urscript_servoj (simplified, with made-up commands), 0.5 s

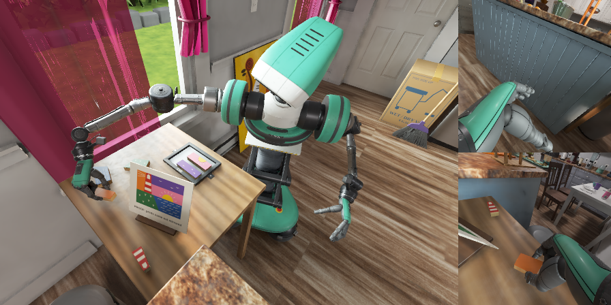R joints -51 107 58 49 140 -65 -32, 579 -573 856, -3 37 -93, 100 5 -1, 15, tips 15 26 124, 15 67 125, 7 44 63, -10 41 57, -22 41 51. L joints -42 25 27 137 67 -25 33, 383 271 706, 41 -71 -57, -86 -51 2, 96, tips 15 12 123, 21 -106 124, 4 -106 125, -13 -107 122, -28 -104 102. Torso joints 124. Base. Camera 903 -26 1532, -69 -17 -70, -26 96 3
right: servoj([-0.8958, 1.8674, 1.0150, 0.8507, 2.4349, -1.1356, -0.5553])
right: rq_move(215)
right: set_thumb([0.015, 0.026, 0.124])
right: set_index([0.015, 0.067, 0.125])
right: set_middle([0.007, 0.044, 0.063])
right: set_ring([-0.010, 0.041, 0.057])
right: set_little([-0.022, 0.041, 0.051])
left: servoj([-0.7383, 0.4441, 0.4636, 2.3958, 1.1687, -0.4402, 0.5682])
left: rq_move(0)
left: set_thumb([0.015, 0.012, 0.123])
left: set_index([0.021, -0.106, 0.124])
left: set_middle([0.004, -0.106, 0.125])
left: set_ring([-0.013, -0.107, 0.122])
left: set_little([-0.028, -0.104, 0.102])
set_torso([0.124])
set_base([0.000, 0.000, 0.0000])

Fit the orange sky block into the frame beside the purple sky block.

right: servoj([-0.6639, 1.5673, 1.0430, 1.2663, 2.2264, -1.4024, -0.6515])
right: rq_move(254)
right: set_thumb([0.017, 0.043, 0.119])
right: set_index([0.017, 0.050, 0.120])
right: set_ring([-0.010, 0.042, 0.057])
right: set_little([-0.021, 0.041, 0.052])
set_base([0.000, 0.000, -0.0001])
